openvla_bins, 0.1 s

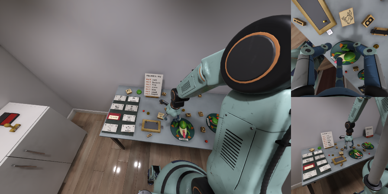R 175 142 688, 1 61 79, 92 -32 24, 47, tips 0 -31 146, 27 16 146, -27 16 146. Base. Camera 768, 0 -61 -79

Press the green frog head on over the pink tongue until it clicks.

128 128 128 128 128 128 84 128 128 128 128 128 128 128 128 128 128 142 128
